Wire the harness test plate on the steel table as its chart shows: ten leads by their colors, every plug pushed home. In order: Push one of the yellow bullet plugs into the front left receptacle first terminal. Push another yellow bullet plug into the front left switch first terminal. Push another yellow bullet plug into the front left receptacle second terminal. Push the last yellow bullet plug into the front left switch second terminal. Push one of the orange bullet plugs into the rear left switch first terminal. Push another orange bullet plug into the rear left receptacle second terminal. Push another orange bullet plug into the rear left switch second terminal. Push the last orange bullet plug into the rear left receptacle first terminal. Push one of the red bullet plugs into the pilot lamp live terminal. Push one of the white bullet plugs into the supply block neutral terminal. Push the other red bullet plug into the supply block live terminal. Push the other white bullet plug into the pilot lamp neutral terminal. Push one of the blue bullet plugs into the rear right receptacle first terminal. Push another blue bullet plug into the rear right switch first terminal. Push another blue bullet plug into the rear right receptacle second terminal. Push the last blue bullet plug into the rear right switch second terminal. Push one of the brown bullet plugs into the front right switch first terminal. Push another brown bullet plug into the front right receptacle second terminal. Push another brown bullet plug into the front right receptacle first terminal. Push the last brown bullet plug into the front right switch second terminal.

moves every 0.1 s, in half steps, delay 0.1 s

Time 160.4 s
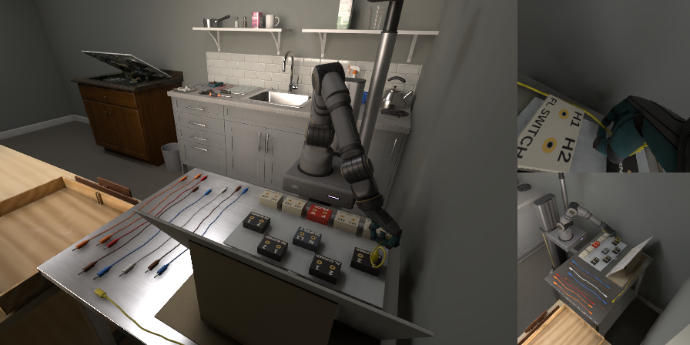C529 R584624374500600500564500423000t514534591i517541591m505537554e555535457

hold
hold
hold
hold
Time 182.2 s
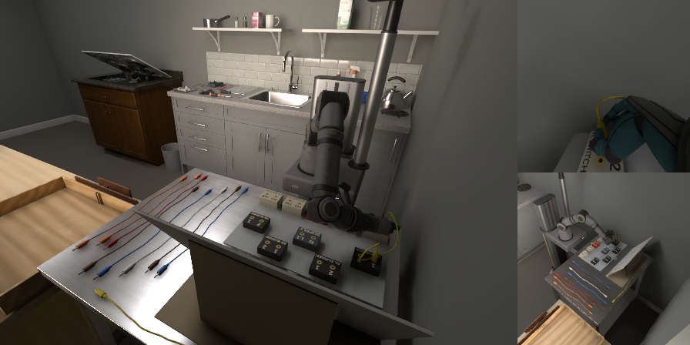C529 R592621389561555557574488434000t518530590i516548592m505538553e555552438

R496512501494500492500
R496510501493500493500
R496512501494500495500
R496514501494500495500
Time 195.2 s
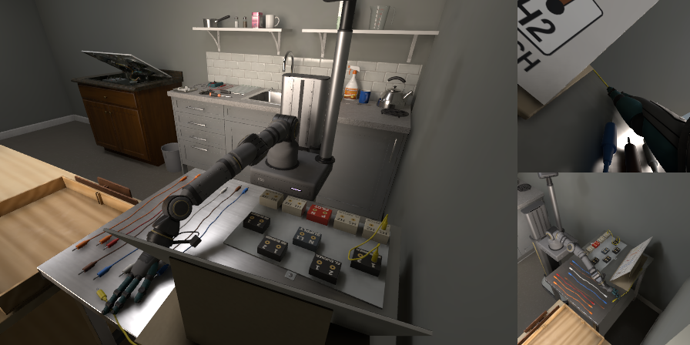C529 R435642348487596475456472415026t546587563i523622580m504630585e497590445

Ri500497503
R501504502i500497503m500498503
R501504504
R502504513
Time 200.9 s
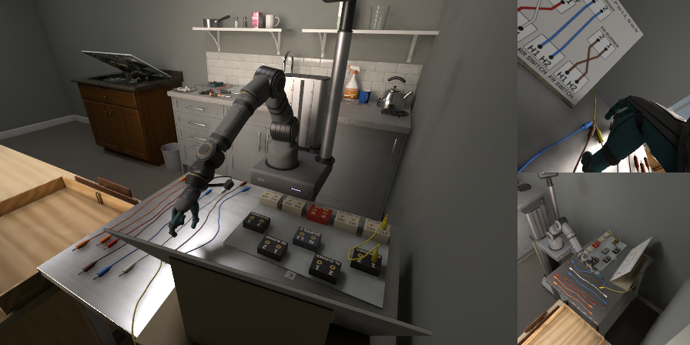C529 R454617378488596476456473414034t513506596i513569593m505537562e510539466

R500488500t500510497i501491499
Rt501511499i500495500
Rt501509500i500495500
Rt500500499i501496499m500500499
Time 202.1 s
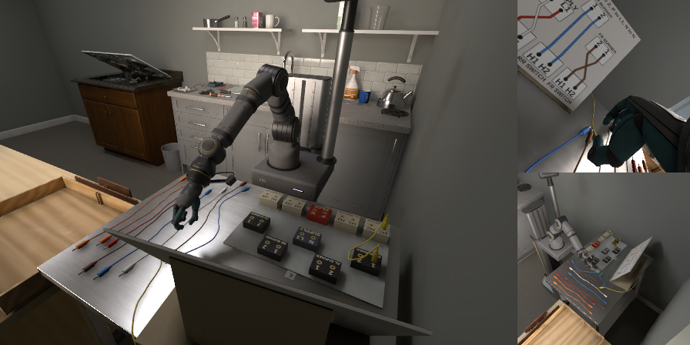C529 R462615374488596476456473414007t515525589i515552590m505536561e519539463

Ri499505502m500500501 B500560500
B500563500
B500561500
B500555500
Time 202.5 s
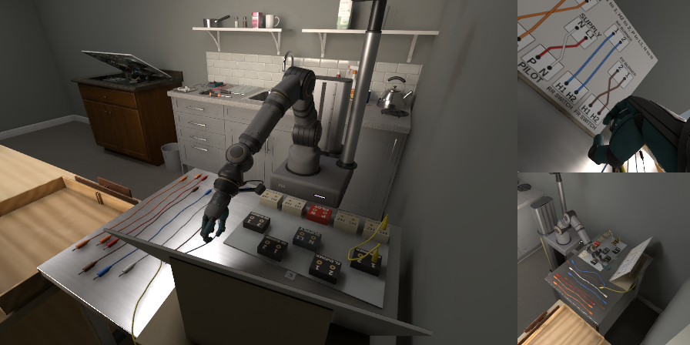C529 R484615362488596476456473414011t514523591i514556591m505536562e540539451

B500544500
B500529500
B499513500
hold
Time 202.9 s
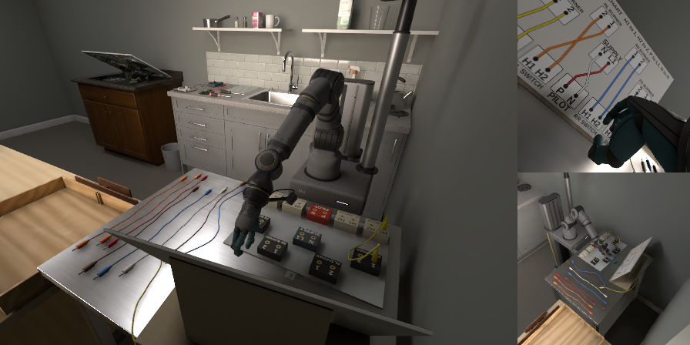C529 R496615356488596476456473414011t514523591i514556591m505536562e552539445

hold
hold
hold
hold
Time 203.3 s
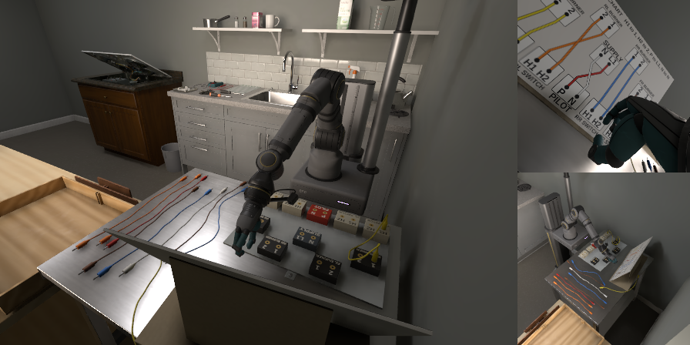C529 R495615357488596476456473414011t514522591i514556591m505536562e552539446

hold
R494492502499502498500
R486484505499504498500
R466474515497512492500
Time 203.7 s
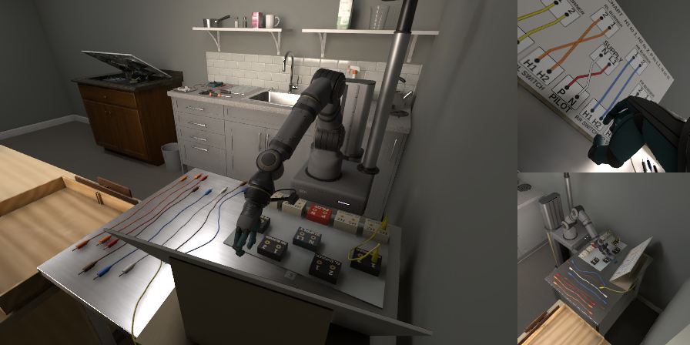C529 R495614357488596476455473415011t514522591i514556591m505536562e552538446

R440470526497520485500
R404476542494532477500
R372486555492542471500
R348494565490550465500
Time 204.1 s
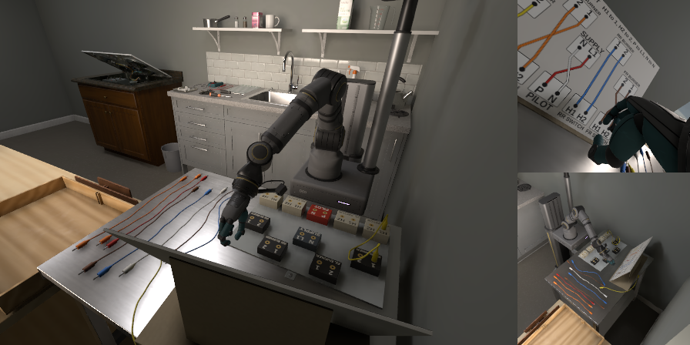C529 R479610363496596474438477425011t514522591i514556591m505536562e551540444

R335498572489554464500
R329500574489556461500
R332502574488556462500
R347514568489552464500
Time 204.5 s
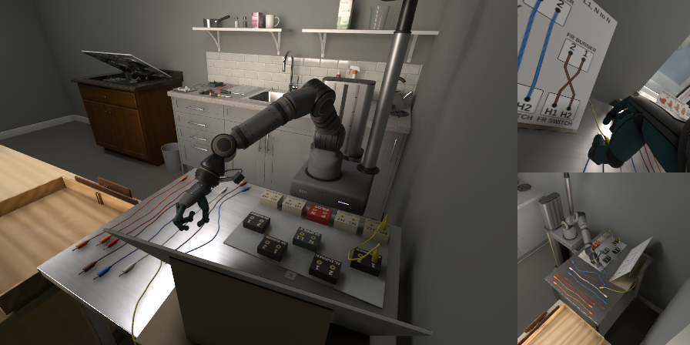C529 R453610375508594468415489449011t514522591i514556591m505536562e540549440

R367528559491546470500
R401548544492534479500
R431562530494524485500
R461560518
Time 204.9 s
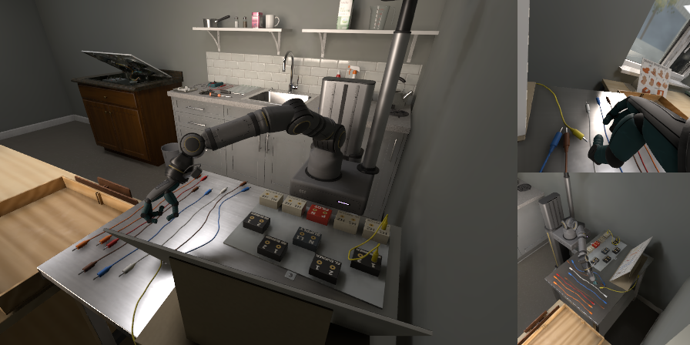C529 R437618381513592462406500466011t514522591i514556591m505536562e527562440

R481548508498508497500
R494528502
hold
hold
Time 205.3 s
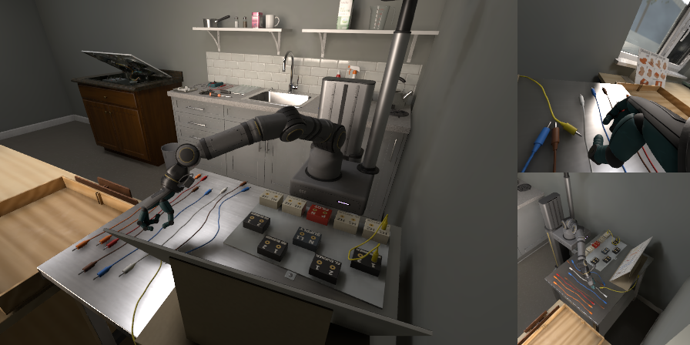C529 R436622382513591461405500468011t514522591i514556591m505536562e525566440

hold
R500500500
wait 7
R502498499
hold
hold
hold
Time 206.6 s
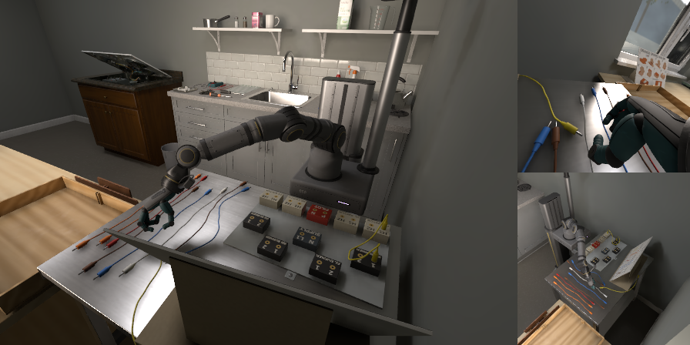C529 R436623382513591461405500468011t514522591i514556591m505536562e525566440

hold
R503506490
R506516481
R513530463e502528479
R518540453
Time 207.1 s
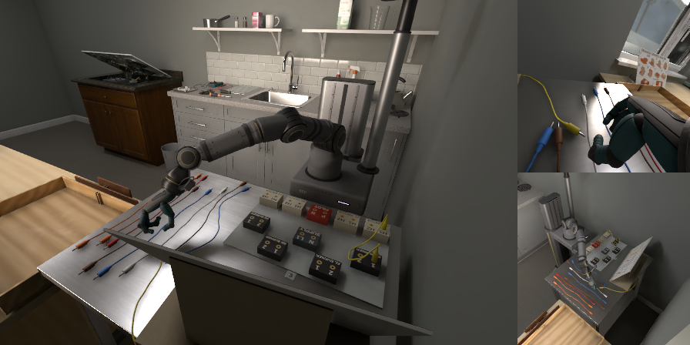C529 R437625379513591462405500468011t514522591i514556591m505536562e525568438

R518546453
R515546459
R509536469
R508524474t500503500i500497500
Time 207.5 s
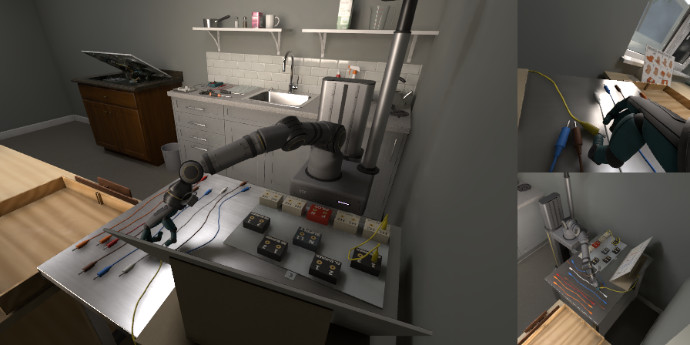C529 R439632373513591462405500468011t514522591i514556591m505536562e526573435

R506514481t500505500i500495500
R505510489
Ri500495500
Ri500495500
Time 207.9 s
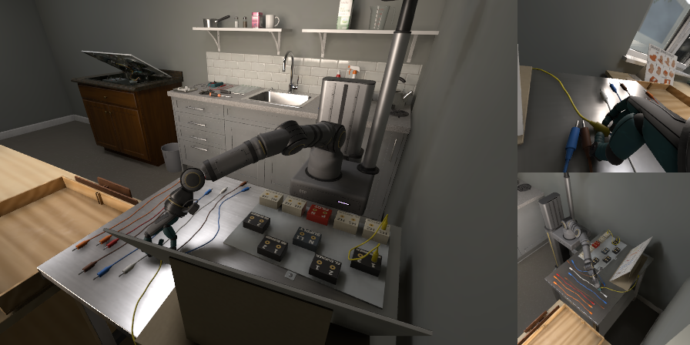C529 R440634370513591462405500468004t514527591i515551592m505536562e526575435

Rt500501500i500495500
Rt500498500i500499500
Rt501503498i501495497m500500499
Rt501509495i502490494m500500497
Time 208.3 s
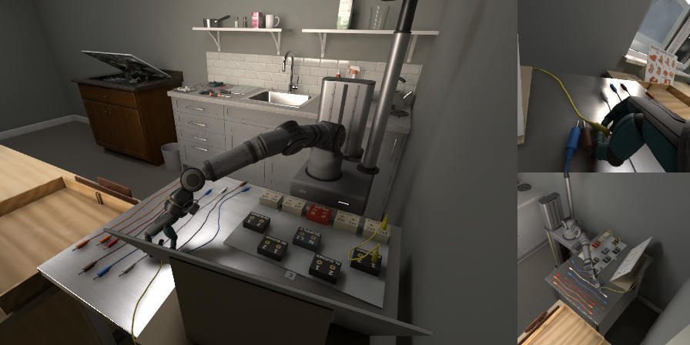C529 R440634370513591461405500468003t515527590i515549592m505536562e526575435

Rt502514493i503487492
Rt501509496i502492496m500500497
Rt501506498i501495498m500500497
hold
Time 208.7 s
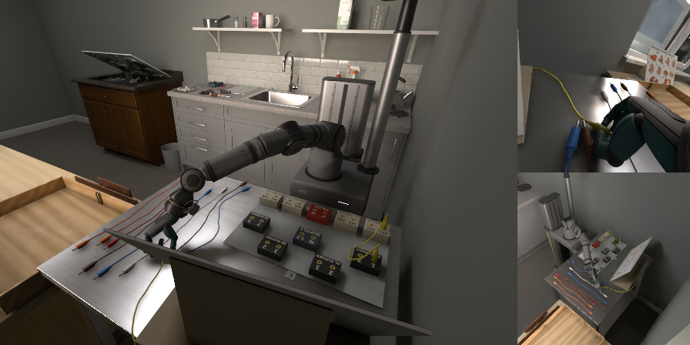C529 R440634370513591461405500468001t515528590i516547591m505536558e526575435

Rm500500497
hold
hold
Ri501494497m500500498
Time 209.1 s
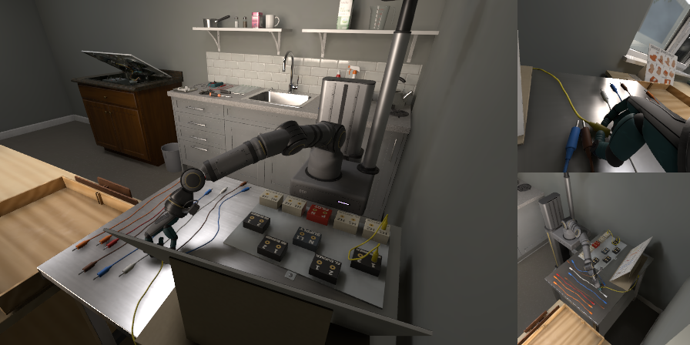C529 R440634370513591461405500468001t515528590i516547591m505536555e526575435

R500494500
R500480500
R500454500m500501499
R500420500
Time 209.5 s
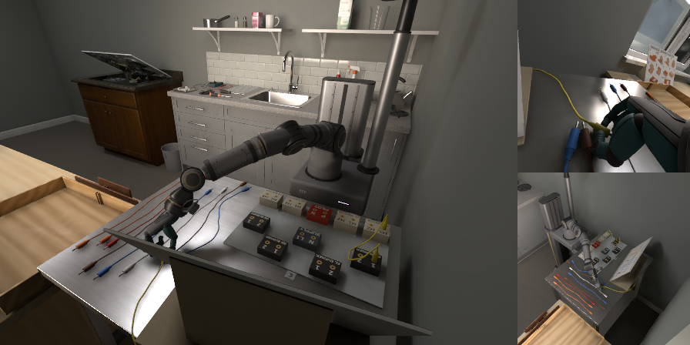C529 R440630370513591461405500468002t515528590i516547591m505537553e526574435

R501396502
R502388503
R508402511500504500500
R520430525500510500500
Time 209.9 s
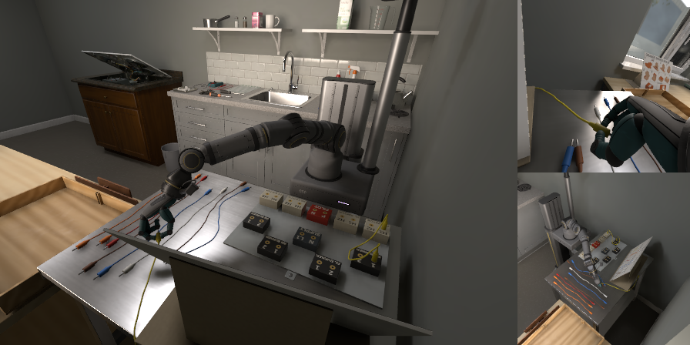C529 R440615370513591461405500469002t515528590i516547591m505537553e528568436

R537458545500518500500
R561480567500528500500e597404491
R582492589500538500500t501508497i501493496
R599498611502546499500t501509496i502491495
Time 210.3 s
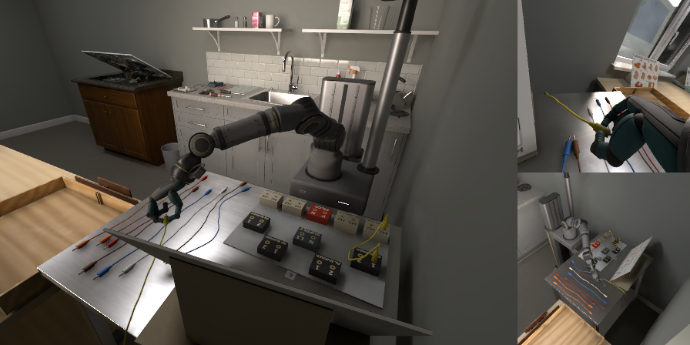C529 R448610379507591459402499481002t515528590i516547591m505537553e541554435

R613502626502552499500t501511495i502490494
R619504634502556499500t502512494i502488493
R620510633500556497500t502513493i500487492e648452524
R617524628500556497500t503514492e646480511
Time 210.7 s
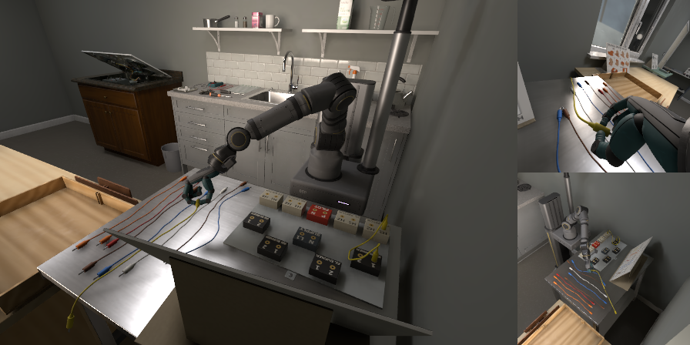C529 R468611402494591459401500514001t515528590i516547591m505537553e563540441

R605544619502552499500
R591568602502546499500
R571588582502536499500
R548598557502526499500
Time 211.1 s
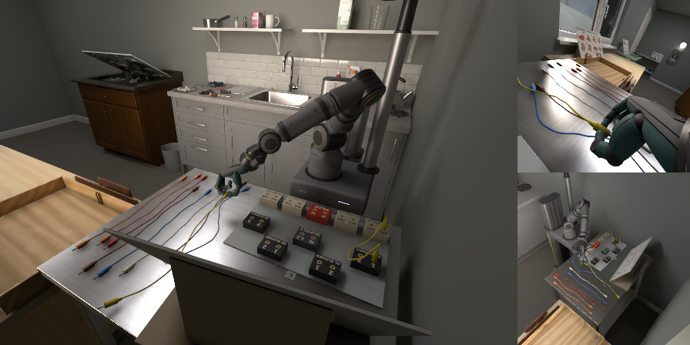C529 R481619416485591461407501536001t516529590i516547591m505537553e580540441

R529592536
R511572519503508500500t501510495i502490494m500501499
R503546508t500506497i501495497
R501524502t500501500i500499500m500499500
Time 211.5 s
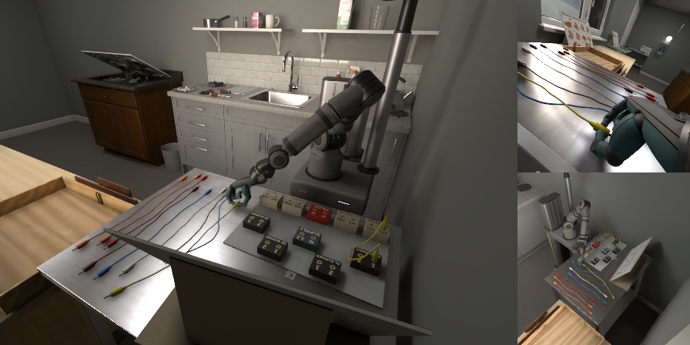C529 R484633421483591463409500542002t515528590i516547592m505538552e576540440

Rt500499500i499501500m500499501
Rt500498500
Rt500498499i500501499
Rt500498500i500502499
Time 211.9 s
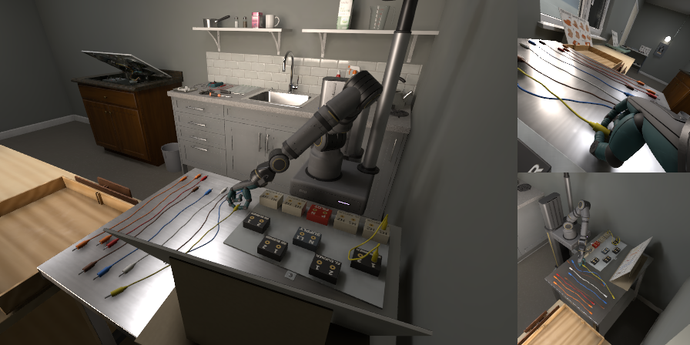C529 R485634421483591463409500542005t515526590i515549591m505537553e575540440

Rt500494500i499508499m500500503
Rt499495501i499507500m500500505
Rt499498500m500499506
Rm500500505
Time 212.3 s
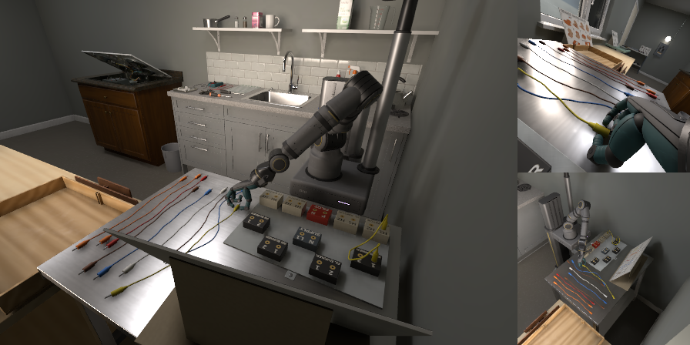C529 R485634421483591463409500542012t514521590i514556591m505537559e575540440

Rm500500504
Rt500501500
hold
Rm500500501
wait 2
R498486501
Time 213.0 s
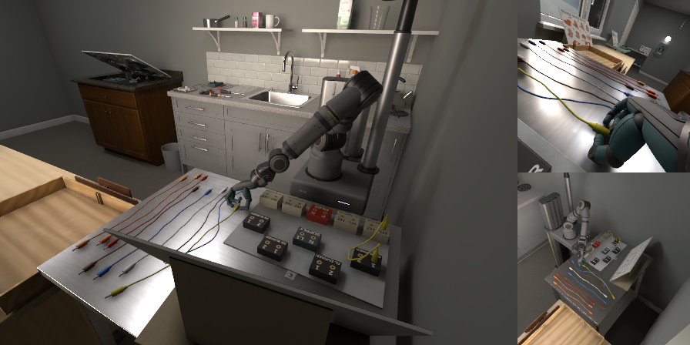C529 R485634421483591463409500542011t514522590i514556591m505537562e576540440

R498466501
R498432501
R499404498502500499500
R499390498509500496500
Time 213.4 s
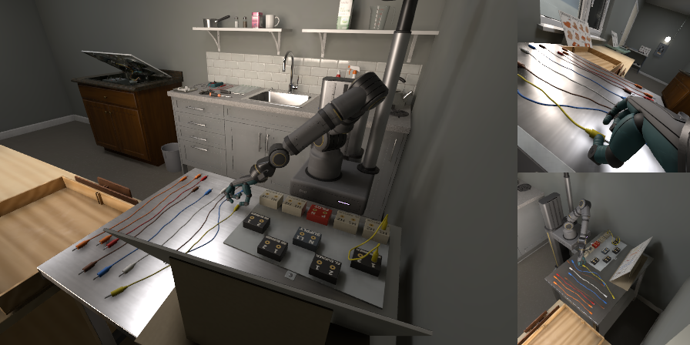C529 R485625421483591463409500542011t514523590i514556591m505537562e583542439

R499392498520498490500
R499418498537498483500
R499448498554498476500
R499476498569498470500
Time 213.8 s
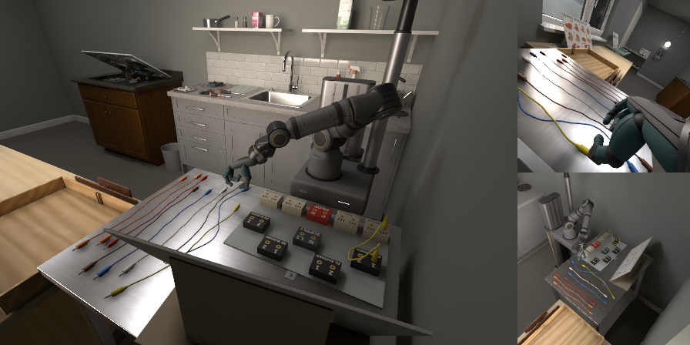C529 R485610422492598483409500541011t514523590i514556591m505537562e590550434

R499492498580498464500
R499500498588498461500
R499506498587498460500
R500518500582498463500
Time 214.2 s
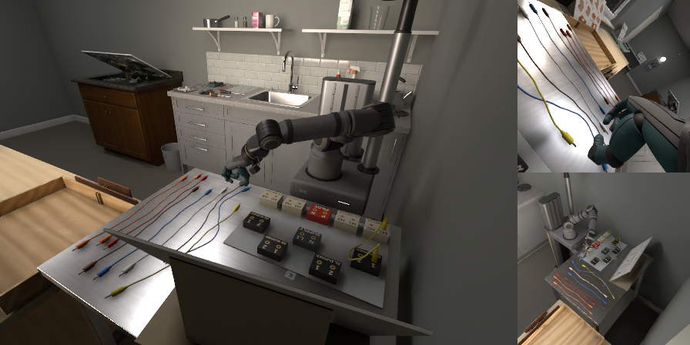C529 R486610422510597524408499539011t514523590i514556591m505537562e582560424

R500532500570498467500e438570461
R501552502553498474500
R500562500536498481500
R500558500520498490500
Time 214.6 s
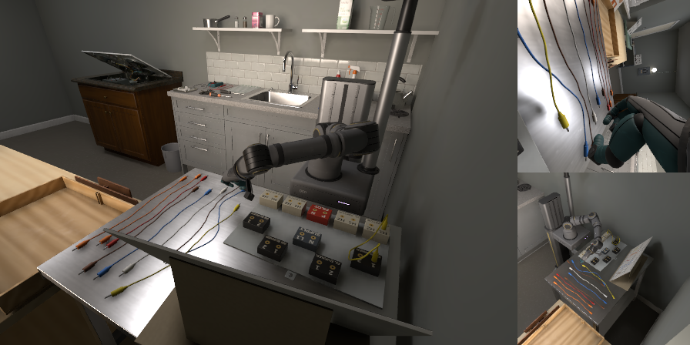C529 R486617424524579556408500538011t514523590i514556591m505537562e573571419

R500544500
hold
R498512501
hold
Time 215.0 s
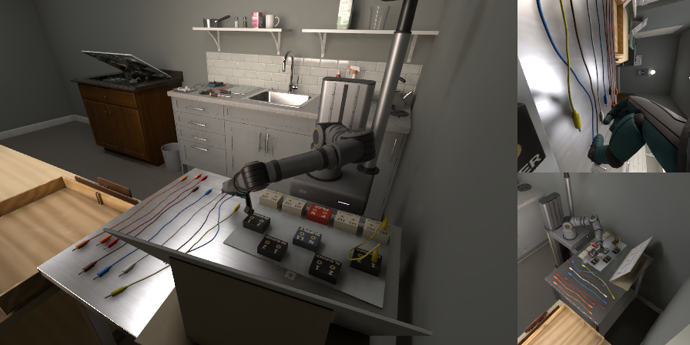C529 R486622424524578558407500538011t514523590i514556591m505537562e572574418

hold
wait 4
R499512498
R498526494500502500500
R496544491
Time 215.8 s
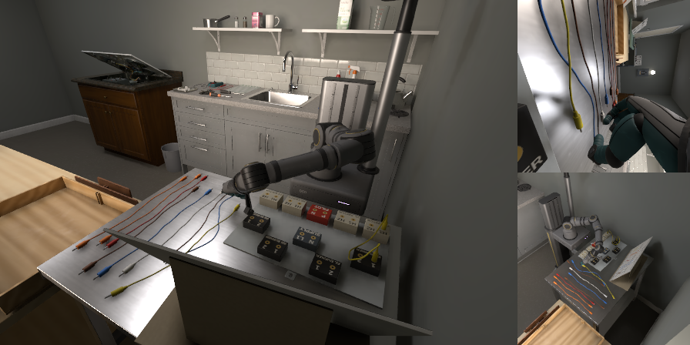C529 R486624423524578558408500538011t514523590i514556591m505537562e572574418

R496552491
R495550494
R498540497t500502500i500498500
R499528498t500505500i500495500
